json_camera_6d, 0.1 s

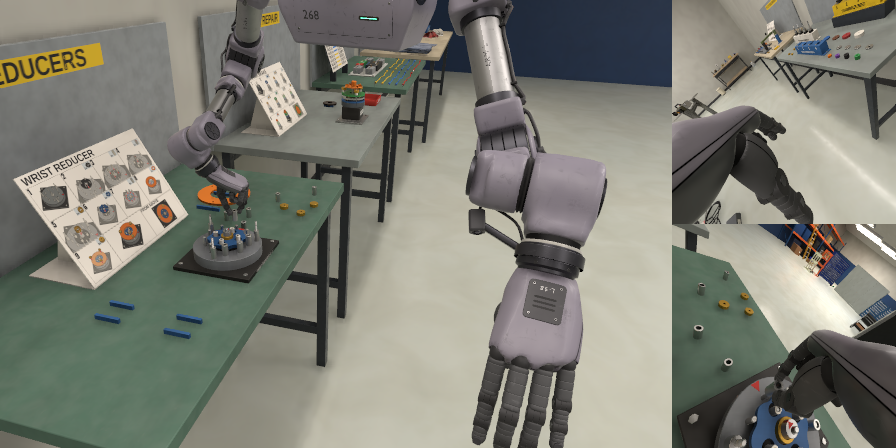R -273 -37 1321, -3 89 46, 97 -10 24, 3, tips 14 33 124, 21 57 125, 5 44 64, -12 42 57, -28 39 52. L 173 180 515, -3 89 46, 42 -41 81, 96, tips 15 12 123, 26 -105 124, 5 -106 125, -16 -106 122, -40 -102 103. Base. Camera 692, 3 -89 -46
{"right": {"position": [-0.273, -0.037, 1.321], "rotation": [-0.259, -0.450, 0.855, 0.966, -0.096, 0.241], "gripper": 0.003, "thumb": [0.014, 0.033, 0.124], "index": [0.021, 0.057, 0.125], "middle": [0.005, 0.044, 0.064], "ring": [-0.012, 0.042, 0.057], "little": [-0.028, 0.039, 0.052]}, "left": {"position": [0.173, 0.180, 0.515], "rotation": [-0.907, -0.213, 0.363, 0.420, -0.408, 0.811], "gripper": 0.096, "thumb": [0.015, 0.012, 0.123], "index": [0.026, -0.105, 0.124], "middle": [0.005, -0.106, 0.125], "ring": [-0.016, -0.106, 0.122], "little": [-0.040, -0.102, 0.103]}, "base": [0.000, 0.000, 0.000]}

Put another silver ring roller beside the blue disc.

{"right": {"position": [-0.270, -0.030, 1.319], "rotation": [-0.258, -0.450, 0.855, 0.966, -0.098, 0.240], "gripper": 0.000, "thumb": [0.017, 0.038, 0.123], "index": [0.021, 0.052, 0.124], "middle": [0.005, 0.044, 0.064], "ring": [-0.012, 0.042, 0.057], "little": [-0.027, 0.040, 0.051]}, "left": {"position": [0.173, 0.180, 0.515], "rotation": [-0.907, -0.214, 0.363, 0.420, -0.408, 0.811], "gripper": 0.096, "thumb": [0.015, 0.012, 0.123], "index": [0.026, -0.105, 0.124], "middle": [0.005, -0.106, 0.125], "ring": [-0.016, -0.106, 0.122], "little": [-0.040, -0.102, 0.103]}, "base": [0.000, 0.000, 0.000]}
